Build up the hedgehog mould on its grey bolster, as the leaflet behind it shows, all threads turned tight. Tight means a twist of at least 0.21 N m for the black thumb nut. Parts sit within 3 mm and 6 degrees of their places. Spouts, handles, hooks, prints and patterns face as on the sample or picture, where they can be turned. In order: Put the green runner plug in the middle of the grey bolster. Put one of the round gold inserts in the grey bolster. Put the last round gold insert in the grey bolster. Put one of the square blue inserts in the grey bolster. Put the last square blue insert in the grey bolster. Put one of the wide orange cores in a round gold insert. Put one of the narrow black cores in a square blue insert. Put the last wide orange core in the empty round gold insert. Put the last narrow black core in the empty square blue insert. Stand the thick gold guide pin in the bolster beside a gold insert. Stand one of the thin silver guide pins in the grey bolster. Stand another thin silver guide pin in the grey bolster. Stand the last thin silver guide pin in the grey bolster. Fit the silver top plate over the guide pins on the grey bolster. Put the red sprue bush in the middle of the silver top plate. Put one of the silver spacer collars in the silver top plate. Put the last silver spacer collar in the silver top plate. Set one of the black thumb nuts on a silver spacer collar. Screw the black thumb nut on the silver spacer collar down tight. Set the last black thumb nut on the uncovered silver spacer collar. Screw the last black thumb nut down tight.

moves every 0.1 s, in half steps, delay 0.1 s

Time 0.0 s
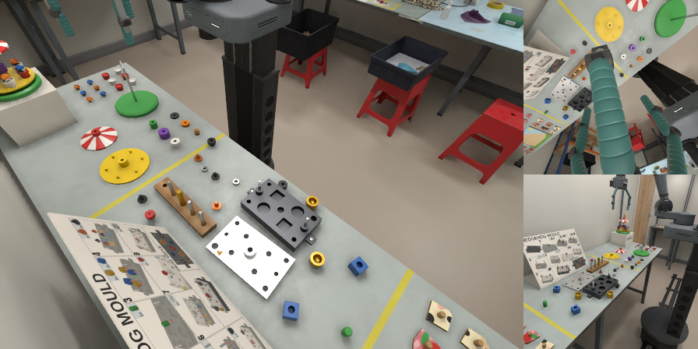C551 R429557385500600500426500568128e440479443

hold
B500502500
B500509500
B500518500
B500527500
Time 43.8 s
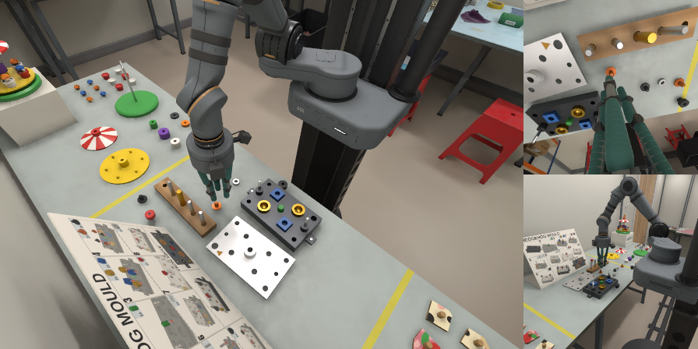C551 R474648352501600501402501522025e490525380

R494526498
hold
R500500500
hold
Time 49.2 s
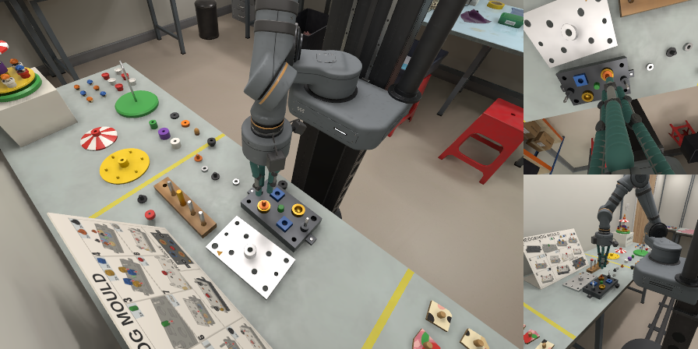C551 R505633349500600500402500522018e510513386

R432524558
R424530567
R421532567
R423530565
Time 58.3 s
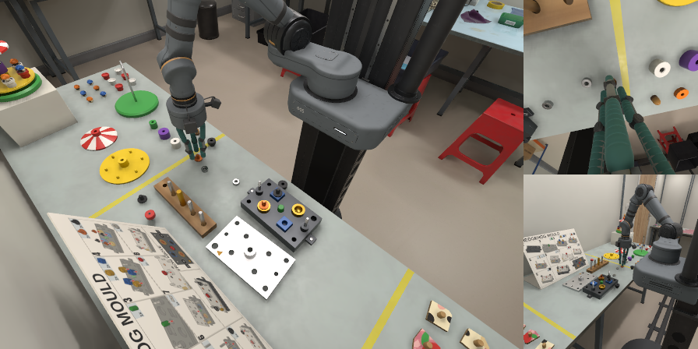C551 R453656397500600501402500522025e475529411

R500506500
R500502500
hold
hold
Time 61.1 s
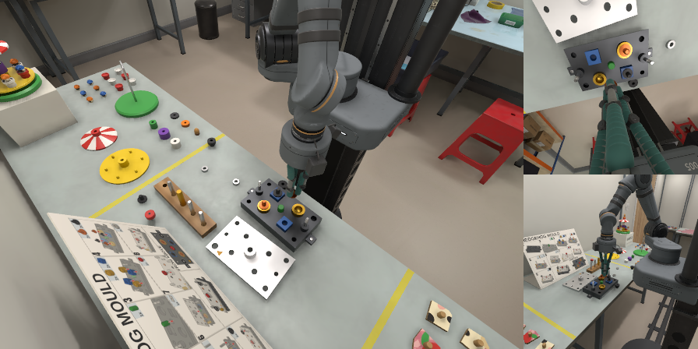C551 R529638346499600501402498522010e523518378

R511542491
R501522498
R499508502
hold
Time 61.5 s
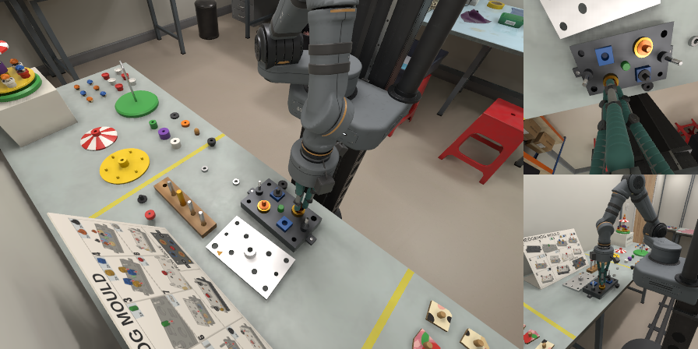C551 R532645344499600501402499522010e525521374

hold
hold
R499502502
R497506500501500498500
R497510500
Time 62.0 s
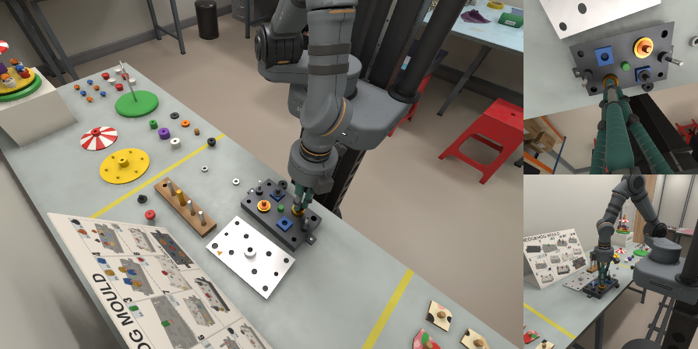C551 R531646344500600501402500522010e524522373

R498510499
R500508500
R502508501
hold
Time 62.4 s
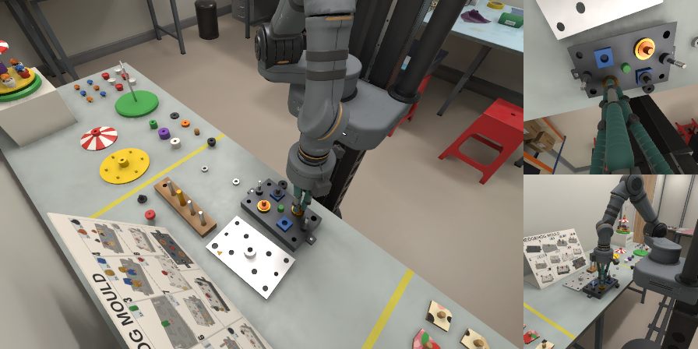C551 R531648344500600501402500522010e524523372

R500504500
hold
hold
R500500500500500500510
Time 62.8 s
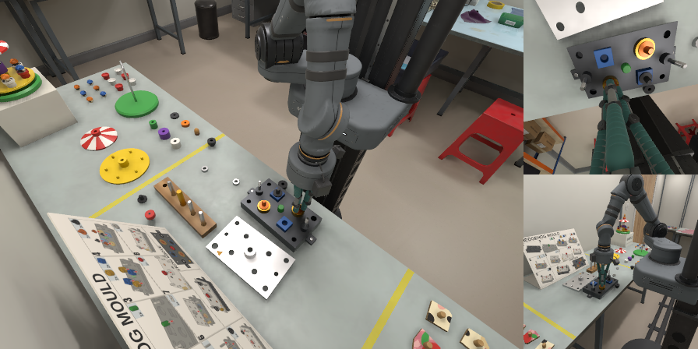C551 R531648344500600501402500522010e524523372

R500498500500500500508
R500496500
hold
hold
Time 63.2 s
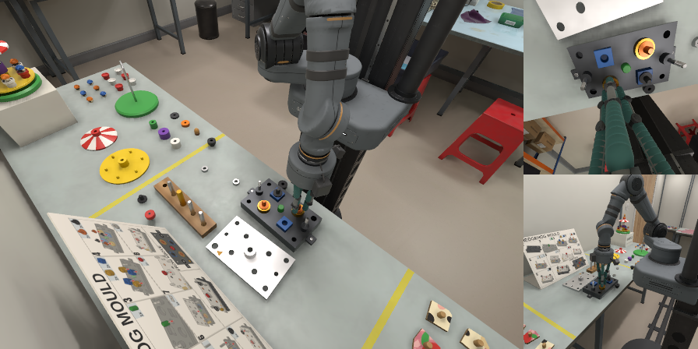C551 R531647344500600501402500522018e524522373

hold
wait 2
R500478500
R494456500500500500507
R472448505
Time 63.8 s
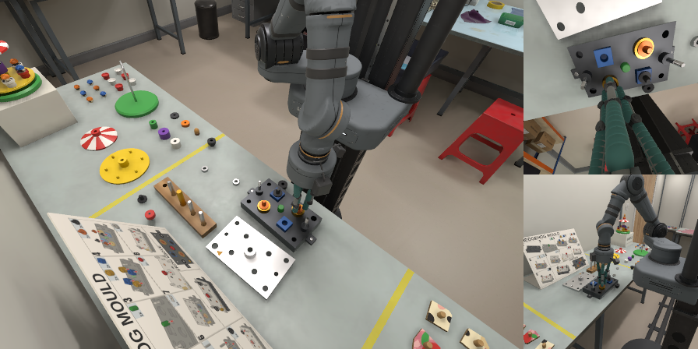C551 R531644344500600501402500522018e523519376

R445454508
R416472509
R396490511
R389500513
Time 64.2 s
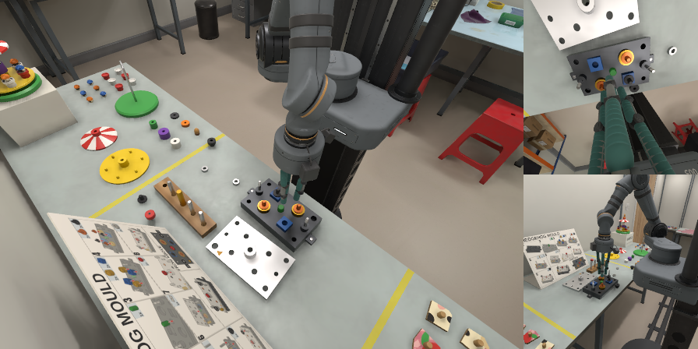C551 R517636346501600501402500522025e514516382

R387500511
R388500514e446512517
R389500513e447516515
R388500514
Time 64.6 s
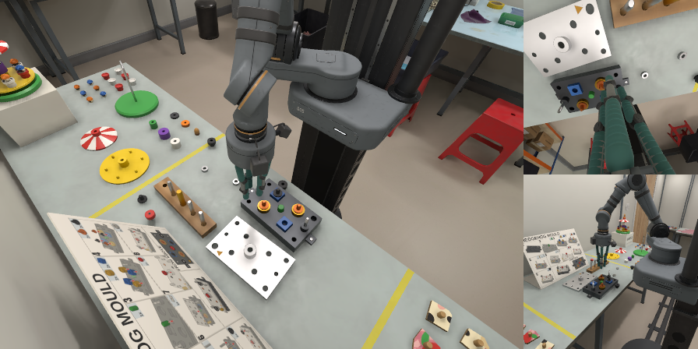C551 R493636348501600501402501522025e502518385

R386500513
R387502511
R389502510
R390500511
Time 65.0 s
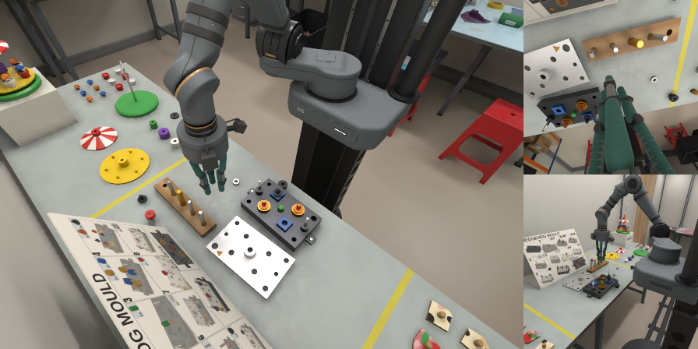C551 R468636351501600501402501522025e489522387

R389500513
R387500511
R387502511
R389508513
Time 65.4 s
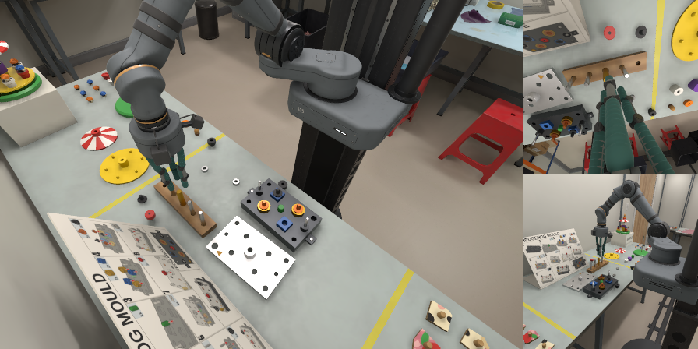C551 R444636354501600501402501522025e475529387

R393516511
R407538510
R427560508
R458566503
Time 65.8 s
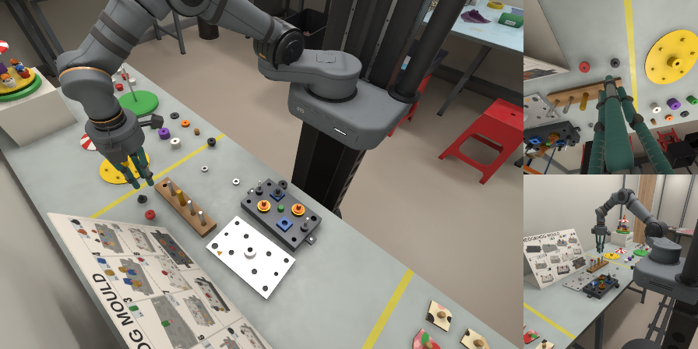C551 R423642356502600501403501522025e462541385

R482556500499500504500
R497530497
R501510498
hold
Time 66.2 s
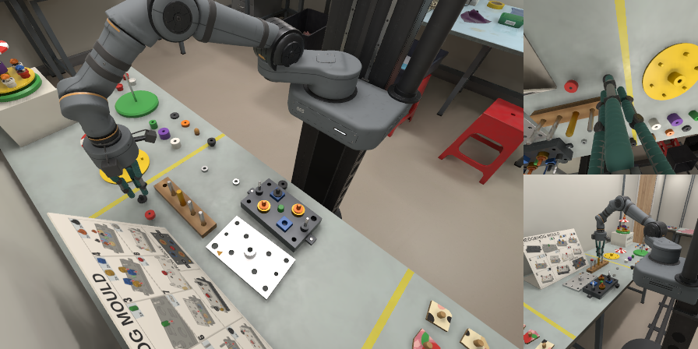C551 R419651356500600501402500522025e460546384

hold
R501512496
R501524493
R501526493498500499500
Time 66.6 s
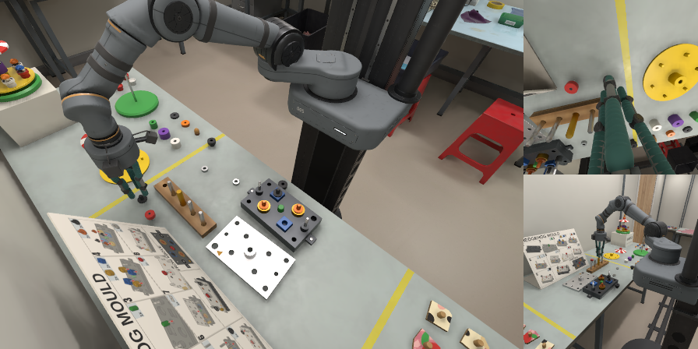C551 R419653356500600501402500522025e459547383

R500522497498500499475
R500514500
R500508500
hold
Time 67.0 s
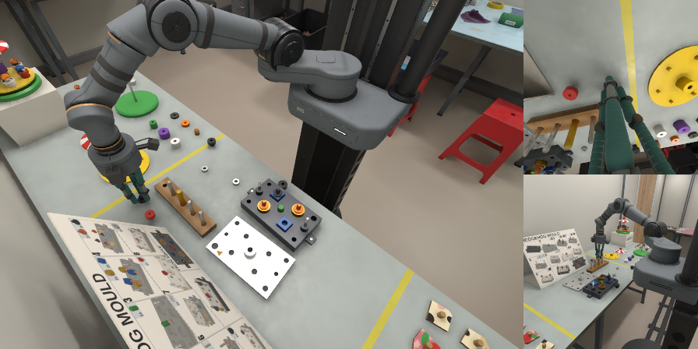C551 R419657356501600500402501522016e458550383

hold
hold
R503478500e508492509
R506454500e515470510
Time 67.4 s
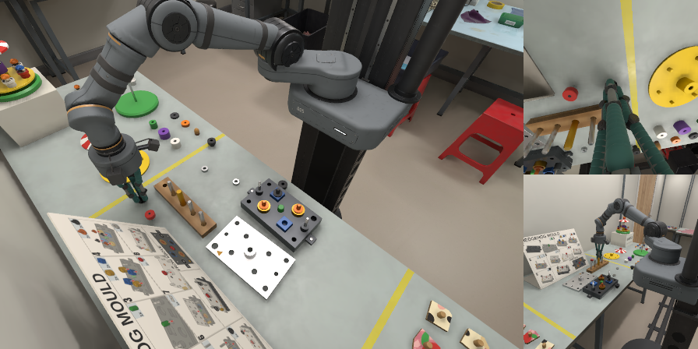C551 R419657355501600500402501522011e459549383

R521428497e528448511
R539416491
R563420485
R584440482
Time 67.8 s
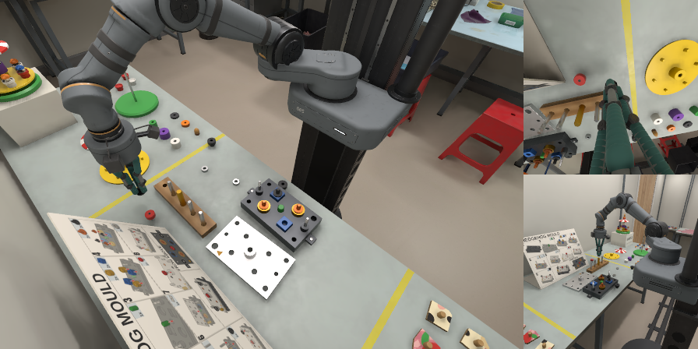C551 R425641354500600499402500522010e467536386

R598462478
R605478477501500498500
R607490476
R609496478
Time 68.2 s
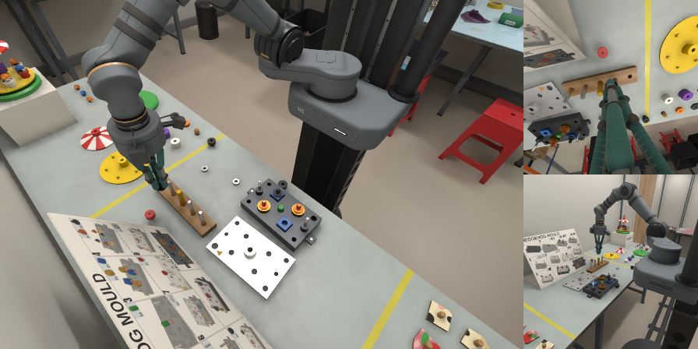C551 R446634350499600500402499522010e481525385

R609500478
R607500476
R606500475e552488489
R606500478e552488492
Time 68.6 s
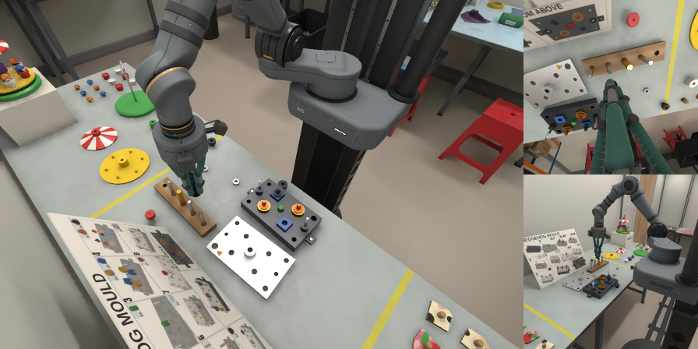C551 R469633345499600500402499522010e493521383

R606500478e550490485
R606500475e550490482
R607500476e551492483
R606500478e550496482
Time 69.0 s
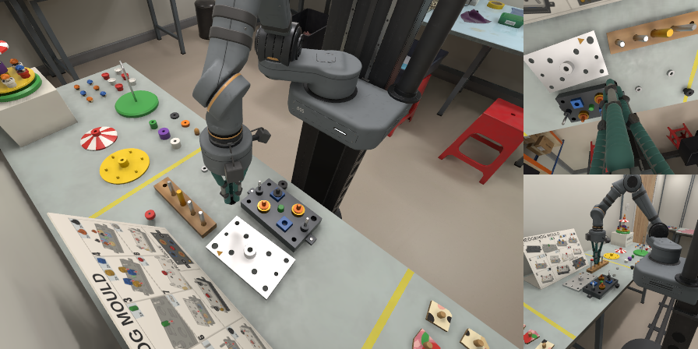C551 R492633340499600500402499522010e505518380

R606504478501500498500e548498478
R602510477e549506474
R585530481e541518464
R564548487
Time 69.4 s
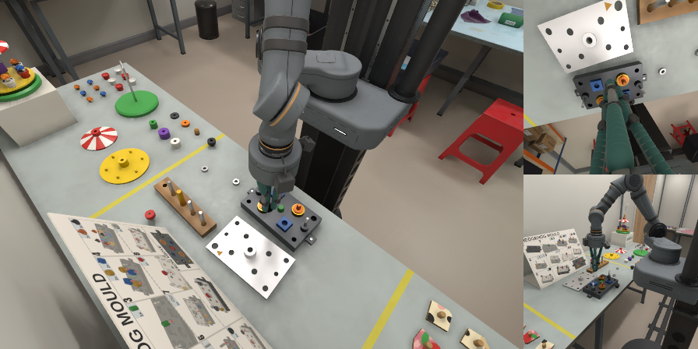C551 R515635335499600501402499522010e516520374

R533552492
R511542496
R500522500
hold
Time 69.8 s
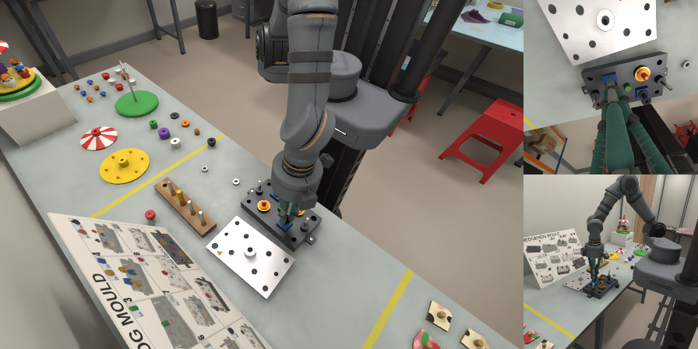C551 R522645333500600501402499522010e518524368

hold
hold
hold
R498504499
R498506499
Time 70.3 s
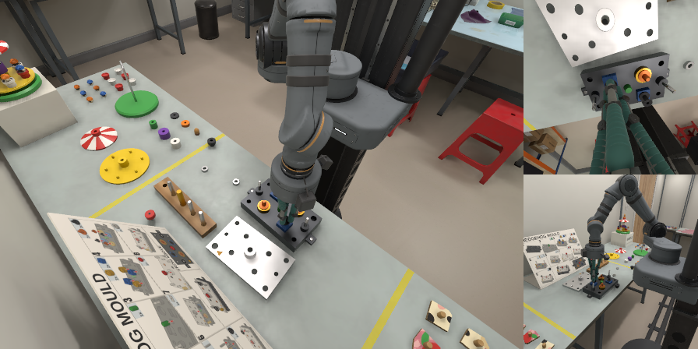C551 R521645334500600501402500522010e518524368

R500508500
R500508500
R500510500
R500508500
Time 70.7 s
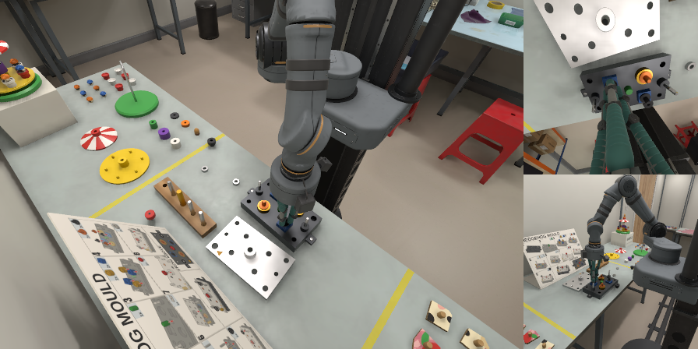C551 R521647333500600501402500522010e518526367

hold
R500504500
hold
hold
R500500500500500500510
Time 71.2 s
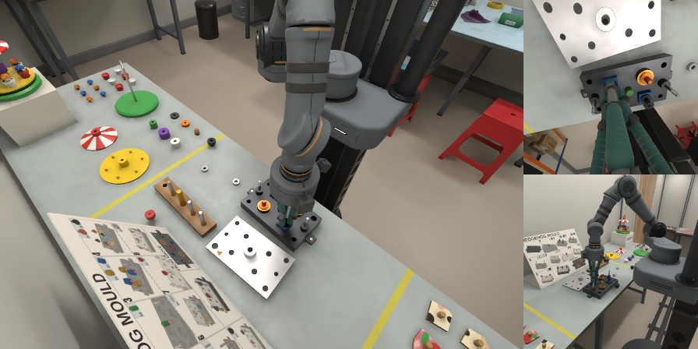C551 R521648333500600501402500522010e518526367

R500496500500500500508
hold
hold
hold
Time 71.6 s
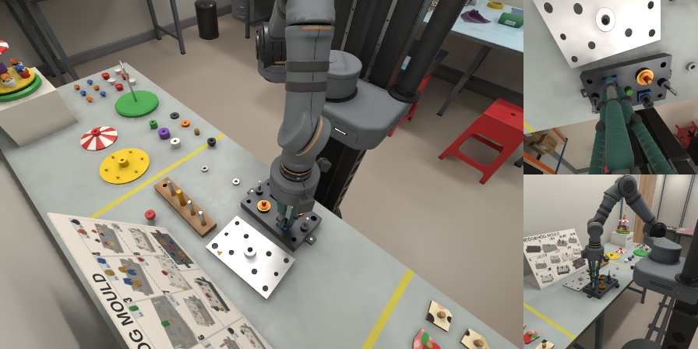C551 R521647333500600501402500522019e518525367

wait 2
R500482500
R494464500500500500512
R474460506
R449468514
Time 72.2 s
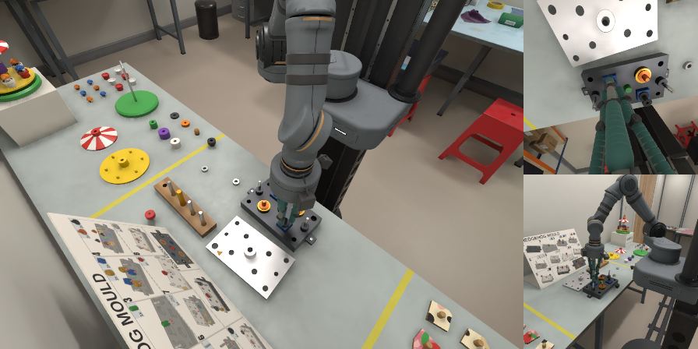C551 R520642334500600500402500522021e517522371

R425478520
R410486522
R403490524
R400490525
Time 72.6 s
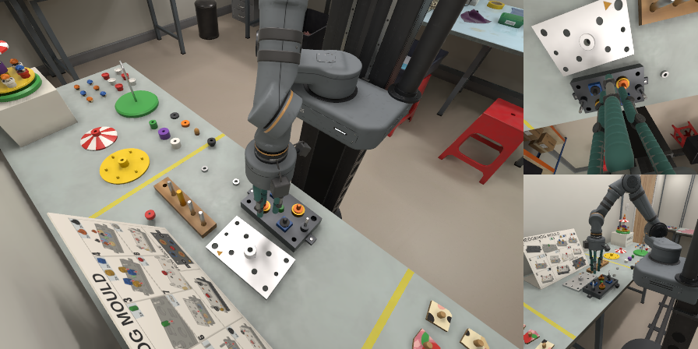C551 R503638338501600500402500522030e507520377

R401490523
R400490525
R401490523
R400492525
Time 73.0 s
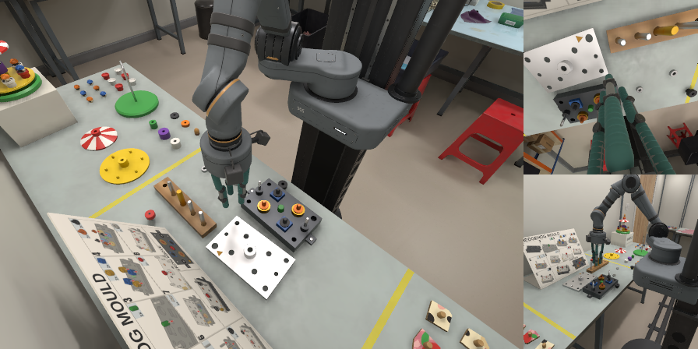C551 R482636343501600500402501522030e496520382

R401492526
R403490524
R410494522
R421502519e461522511
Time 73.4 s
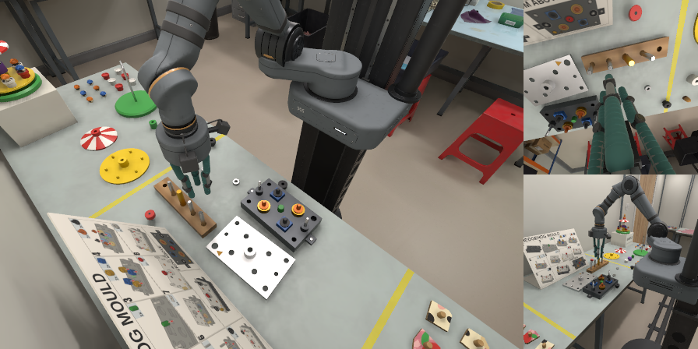C551 R463634348501600500402501522030e488522385

R447516512
R472526508
R489518501
R498506499
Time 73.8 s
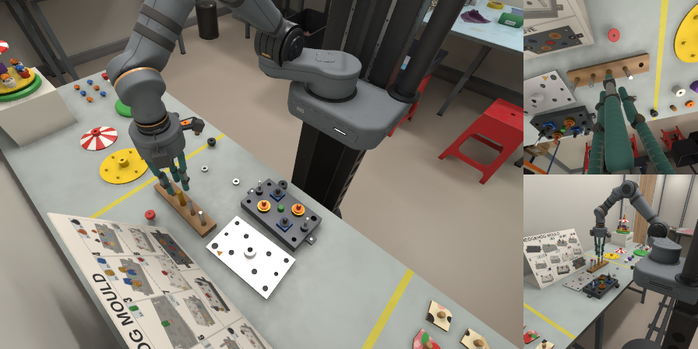C551 R450637351501600501402501522030e480527385

hold
hold
R501518498
R504538498499500502500
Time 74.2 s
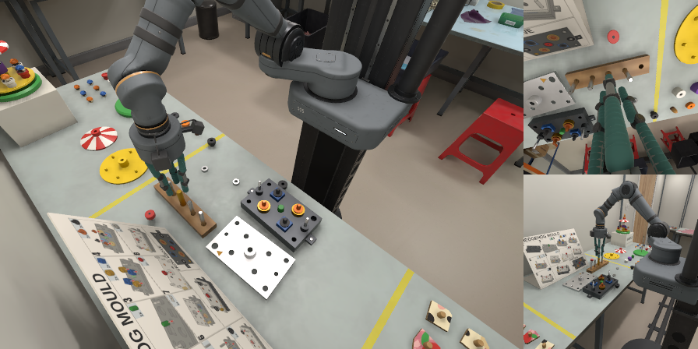C551 R450638350500600500402500522030e480528385

R503542500
R500534500
R500518500
R500506500
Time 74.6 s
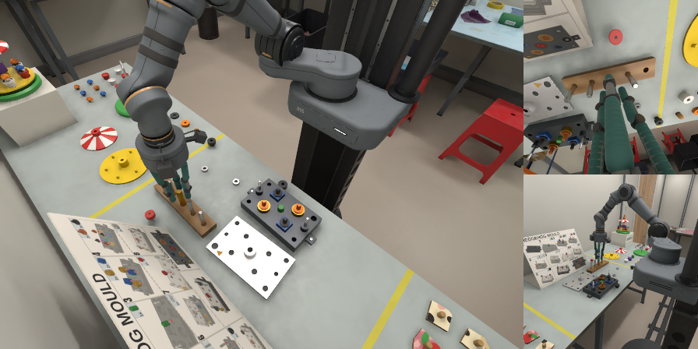C551 R451646350500600500402500522030e478531383

hold
R500500500500500500470
hold
R500500500
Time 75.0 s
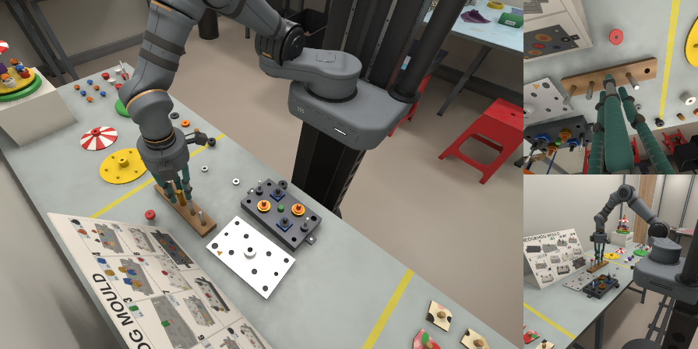C551 R451646350500600500402500522030e478531383

hold
hold
hold
hold
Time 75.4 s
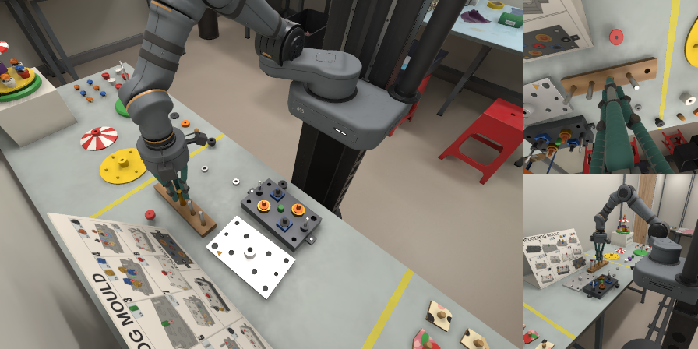C551 R451646350500600500402500522015e478531383

hold
hold
hold
R500484500
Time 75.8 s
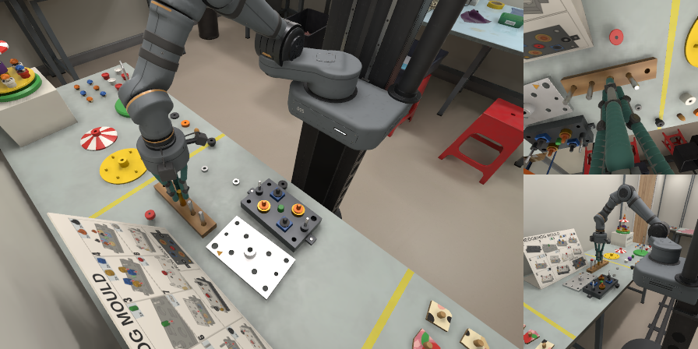C551 R451646350500600500402500522015e478531383

R500466500
R506446500
R518436497
R546434492
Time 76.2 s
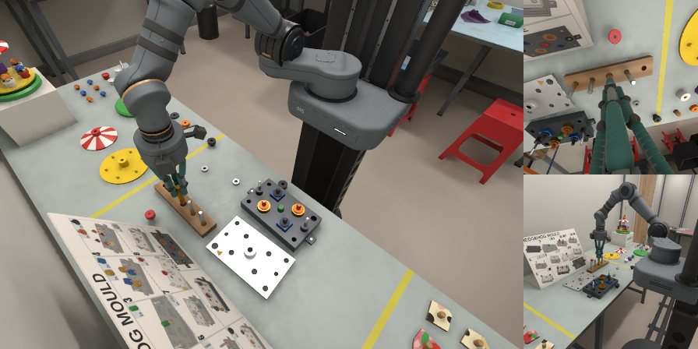C551 R451638350499600500402499522015e482525386

R574442490
R595464487
R607484486
R611496485
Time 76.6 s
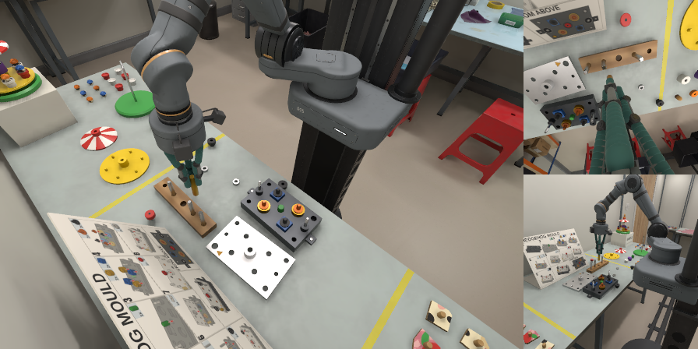C551 R468627348499600500402499522015e495517388

R614500484
R612500486e549494498
R611500487
R611498487501500496500
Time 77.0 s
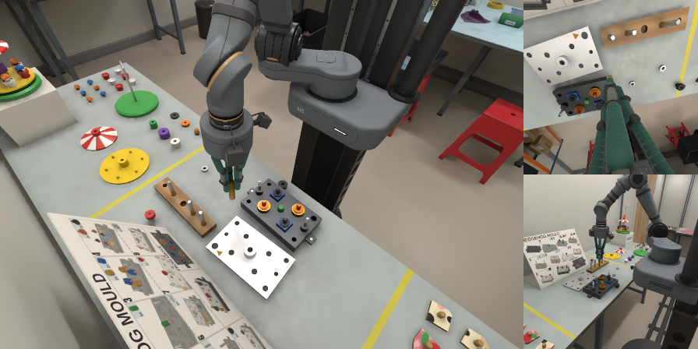C551 R493627345498600500402498522015e506514388

R614500484
R612500483
R611500485
R612502486
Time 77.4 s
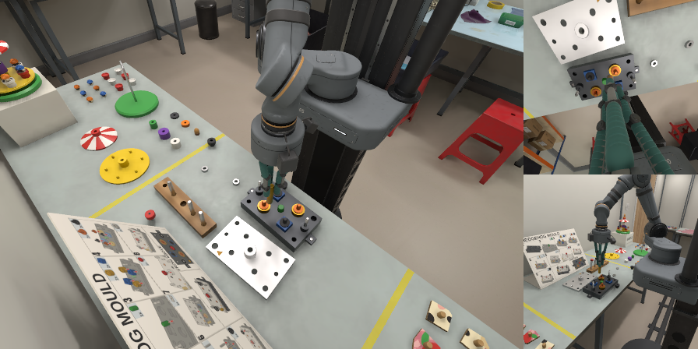C551 R517627342499600501402499522015e517513384

R610508486
R593526487
R570544489
R539548494
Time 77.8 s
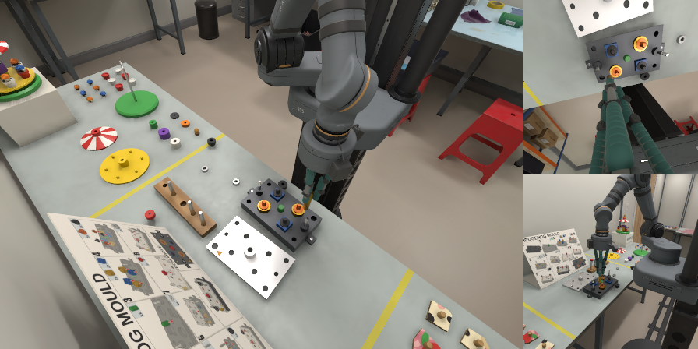C551 R539631340499600501402499522015e527516377

R515540497
R500524500
hold
hold
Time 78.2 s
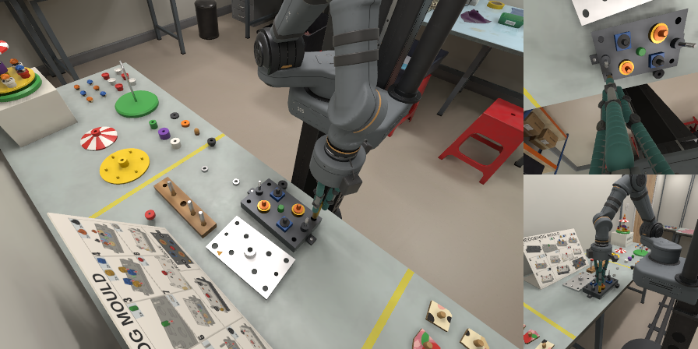C551 R542639339500600501402500522015e529519373

R500498500
R500500500
R500504500
R500506500
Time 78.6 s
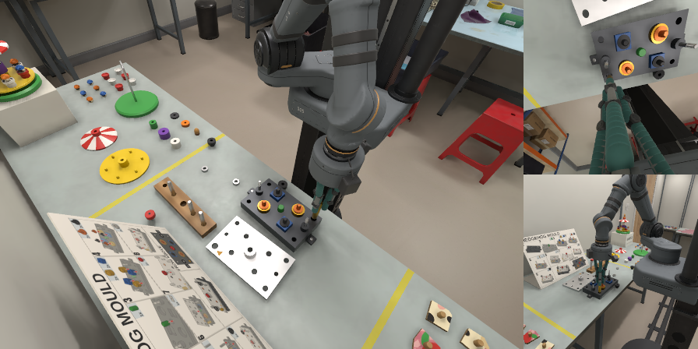C551 R542639339500600501402500522015e529519373

R498508499
R498508499
R500508500
R500508500
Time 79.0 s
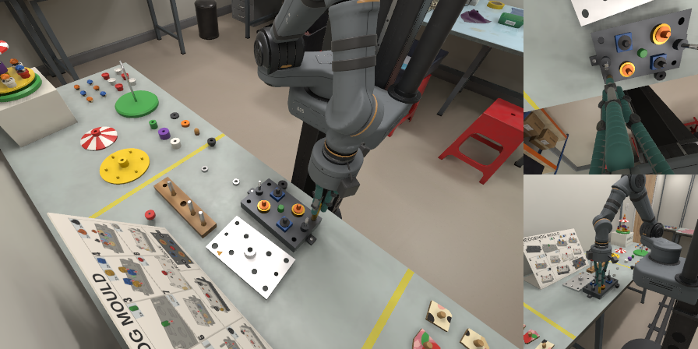C551 R542641339500600501402500522015e529520372

R500510500
R500512500
R500514500
R500516500
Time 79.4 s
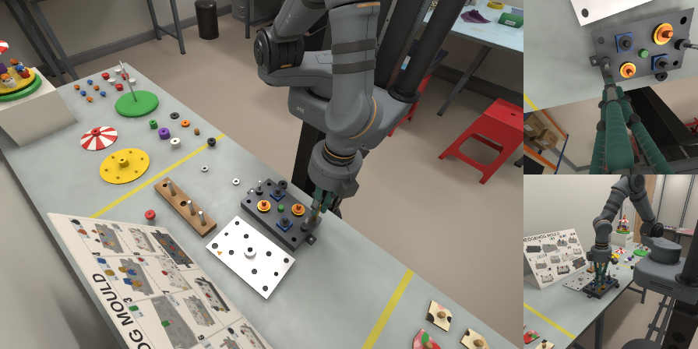C551 R542642339500600500402500522015e530520371

R500518500
R500520500
R500520500
R500520500
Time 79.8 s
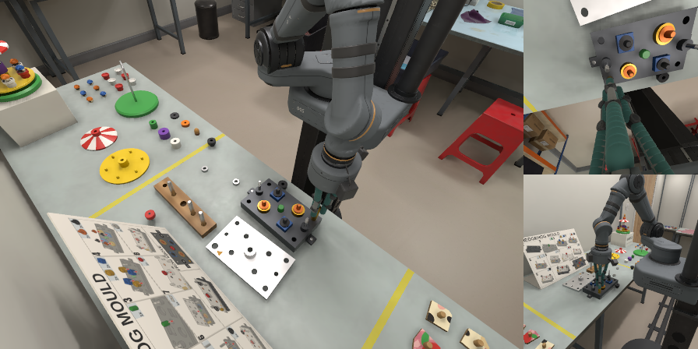C551 R542644339500600500402500522015e530521370

hold
hold
R500506500
R500498500
hold
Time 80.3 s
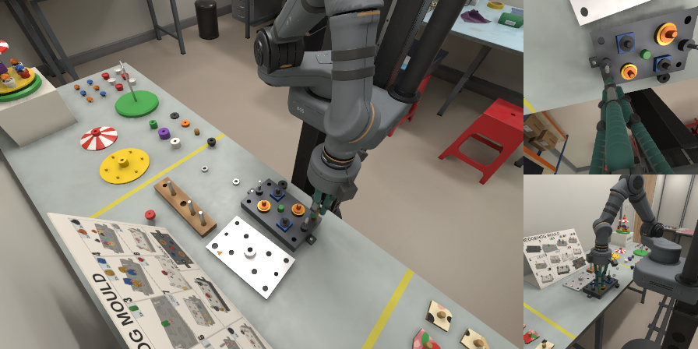C551 R542644339500600501402500522015e530522370

hold
R500498500500500500510
R500498500500500500508
hold
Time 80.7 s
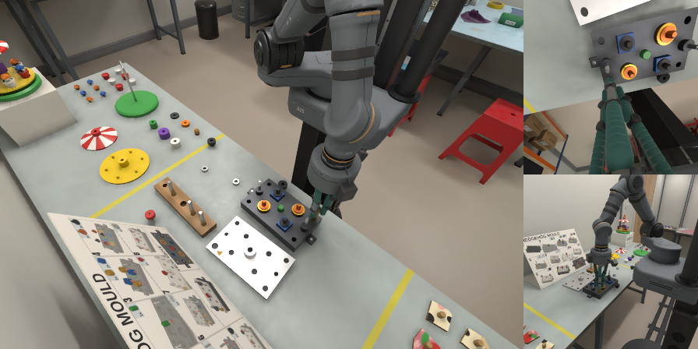C551 R542644339500600501402500522023e530522370

hold
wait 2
R500480500
R499458502
R497448500
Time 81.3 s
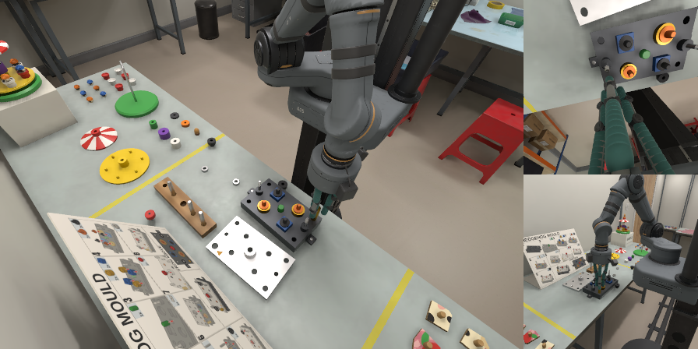C551 R542641339500600501402500522023e529519373

R489450501500500500503
R463466497
R433484495
R410496494
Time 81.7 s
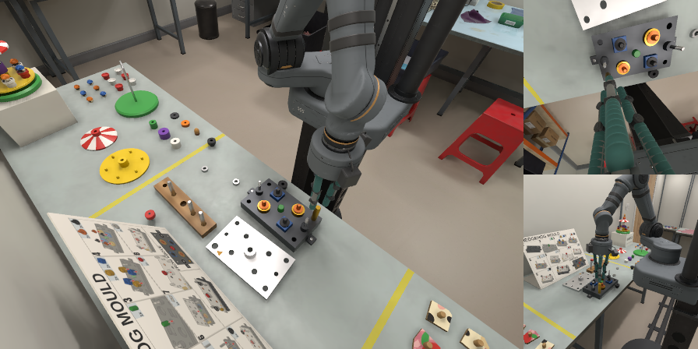C551 R538632339500600500402500522026e526515377

R399502495
R396504495
R396502495
R396500492
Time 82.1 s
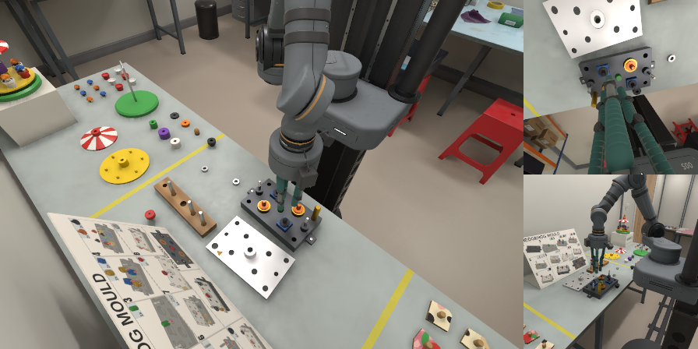C551 R515632337501600501402501522026e513516378

R395502494e451518505
R395502494e451518502
R396502495
R397502494
